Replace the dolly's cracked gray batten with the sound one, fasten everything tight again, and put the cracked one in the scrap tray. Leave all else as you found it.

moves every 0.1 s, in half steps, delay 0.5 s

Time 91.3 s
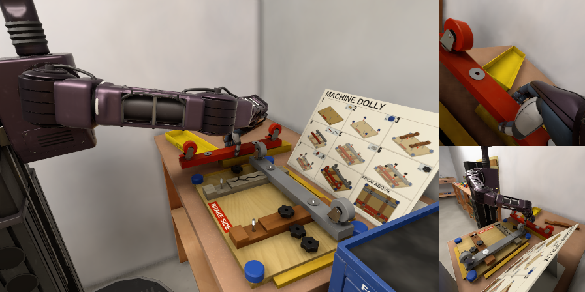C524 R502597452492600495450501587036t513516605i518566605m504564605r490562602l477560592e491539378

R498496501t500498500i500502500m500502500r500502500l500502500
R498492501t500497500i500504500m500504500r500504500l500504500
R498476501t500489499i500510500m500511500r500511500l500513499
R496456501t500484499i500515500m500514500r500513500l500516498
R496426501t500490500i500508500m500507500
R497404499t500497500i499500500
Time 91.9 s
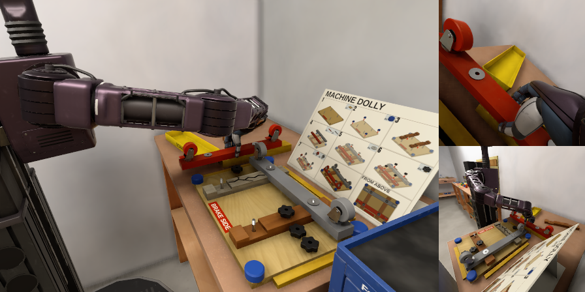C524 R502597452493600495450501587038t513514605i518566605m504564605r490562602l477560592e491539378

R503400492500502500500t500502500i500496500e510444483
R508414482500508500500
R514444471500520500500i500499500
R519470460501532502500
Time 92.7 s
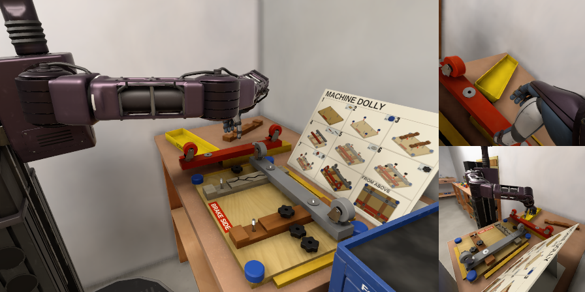C524 R503576451493600495452501588063t513501604i518577605m504577605r489577602l477578590e493527374

R531498442503544501500e493482429
R531498442502544499500
R533498442500544500500
R533498442500542500500
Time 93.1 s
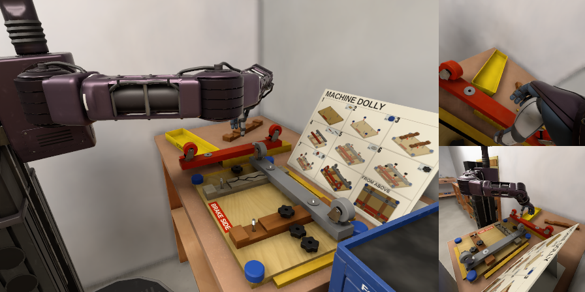C524 R508573442491600497474500596062t513502604i518576605m504577605r489577602l477578590e494525361

R533500442501542502500
R531500442501542502500
R531498442500544500500
R531496442500544500500
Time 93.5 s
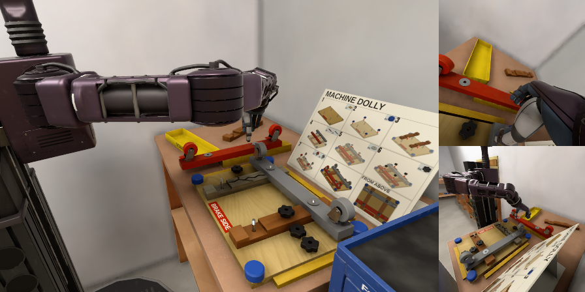C524 R514573431491600501503499600062t513502604i518576605m504577605r489577602l477578590e492522348

R531498442500544500500
R531500442500544500500
R531498442502544499500e481492462
R531498442502544499500
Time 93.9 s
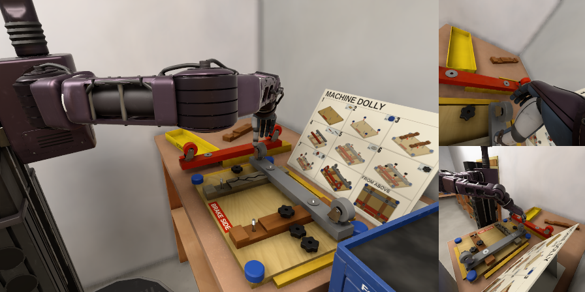C524 R520573421491600504527499596062t513502604i518576605m504577605r489577602l477578590e489521337

R531500442500544500500
R530502445500544500500
R526510453501540502500
R521520461500534500500
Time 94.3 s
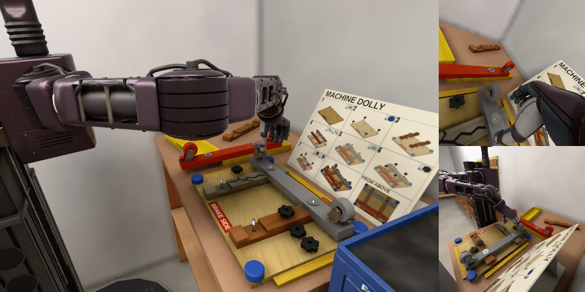C524 R527572409492599507556499583062t513502604i518576605m504577605r489577602l477578590e486520329

R515548473500522500500
R509570484
R503574492
R499558498
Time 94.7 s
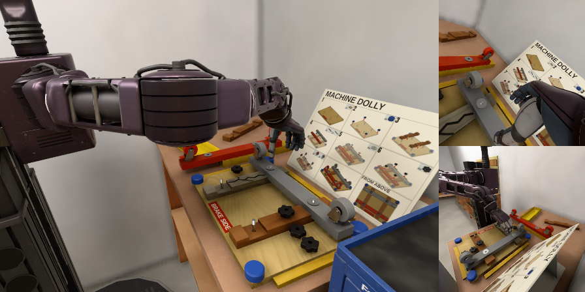C524 R534573398495599510578498563062t513502604i518576605m504577605r489577602l477578590e482519323

R498532501
R496512501
hold
hold
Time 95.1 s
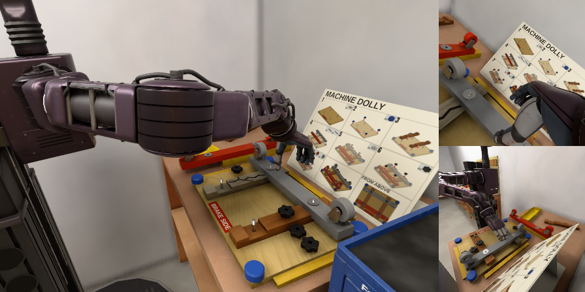C524 R537580392496599511587498550062t513502604i518576605m504577605r489577602l477578590e481522321

hold
R497516503e500514500
R497534503
R497546503
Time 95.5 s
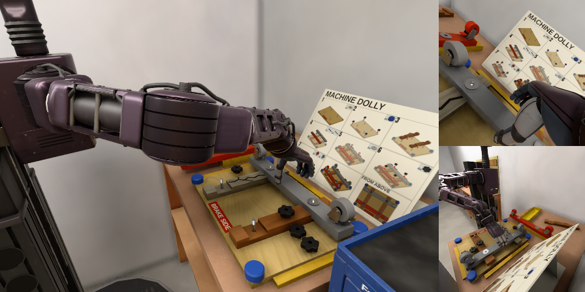C524 R537588391496599511587498550062t513502604i518576605m504577605r489577602l477578590e482525322

R499538503
R499524503
R498510501
hold
hold
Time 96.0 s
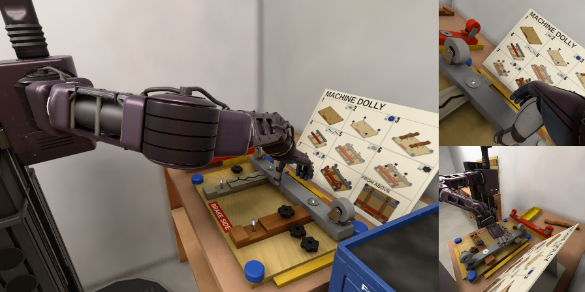C524 R537590392496599511587498550062t513502604i518576605m504577605r489577602l477578590e482527322

Rt500506500i500495500m500495500r500495500l500492502
Rl500491501
Rt500506500i500495500m500495500r500495500l500492501
Rt500505500i500495500m500495500r500495500l500495500
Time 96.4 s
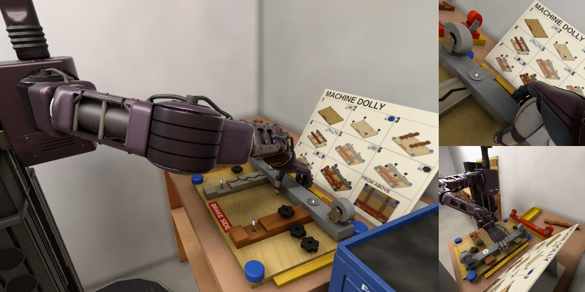C524 R537597392496599511587498550062t513502604i518576605m504577605r489577602l477578590e483529324

Rt500505500i500495500m500495500r500495500l500495500
Rt499505500i500495500m500495500r500495500l500495500
Rt499504500i500499500m500495500r500495500l500495500
R496500501t500504500i500501500m500495500r500495500l500495500
Rt500504500m500499500r500495500l500495500
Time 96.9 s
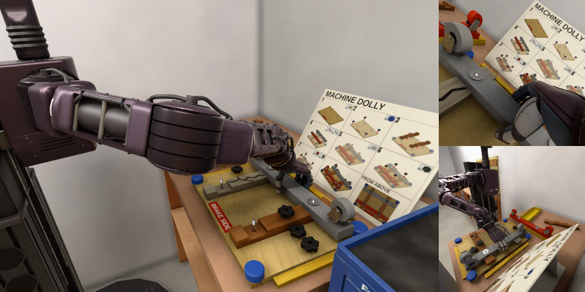C524 R537597392496599511587498550052t513507604i518572605m504572605r490572602l477569592e483529324

Rt501507499i500495499m500497499l500501500
Rt502524494i500486498m500492498r500497499
Rt504538485i500479495m500488496r500494499
Rt504541483i499477495m500487496l500499500
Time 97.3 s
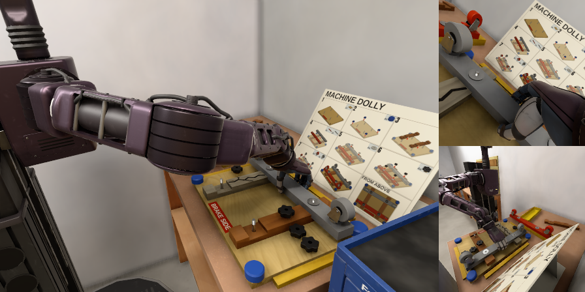C524 R537597392496599511587498550041t512513604i518568605m504566606r490566602l477563592e483529324

R498494501t504541482i499476494m500485496l500497500
R499490503r501493498
R497488503
R496486506i500476494l501498500
R495484504500500500500
R496484501
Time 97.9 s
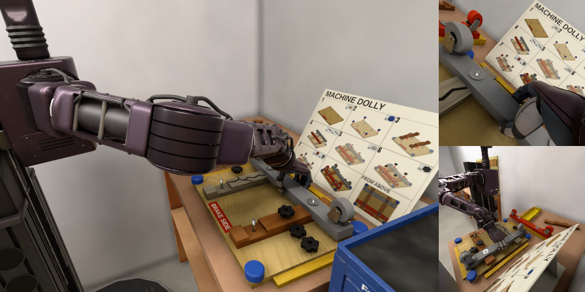C524 R537597392496599511587498550036t513516604i518566605m503565605r489563602l477562592e483529324

R500484500
R499486498
R497486499
R495488498
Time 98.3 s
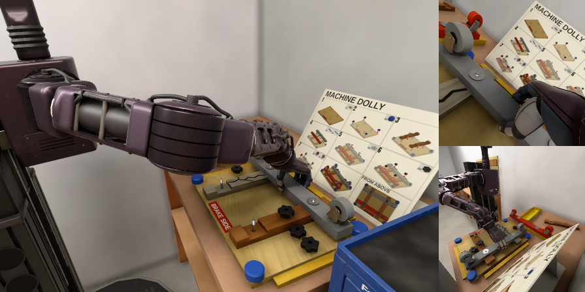C524 R537596392496599511587498550036t513516604i517566605m503564605r490562602l477560592e483529324

R494486500
R496486501
R499484503
R501484502
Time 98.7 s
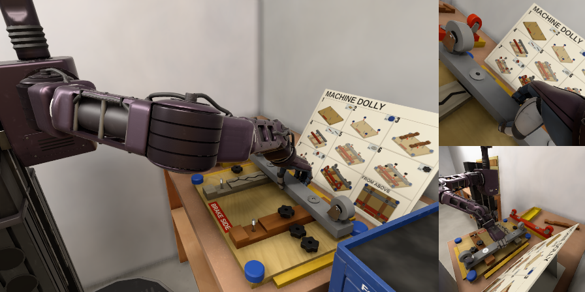C524 R537594392495599511586498550036t513516604i517565605m503564605r490562602l477560592e483528323

R500482500
R497484499t503542481r500495499l499499500
R495484498
R494484500
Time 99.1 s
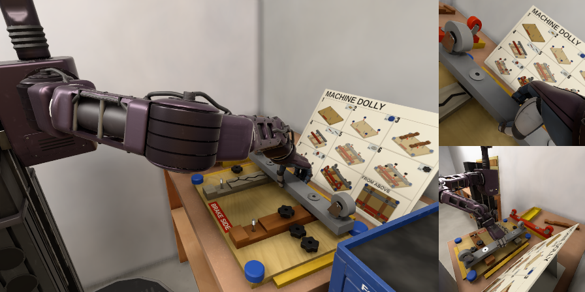C524 R537593392495599511586498550036t513516604i517565605m503564605r490562602l477560592e482528323

R496480501
R496480501
hold
hold
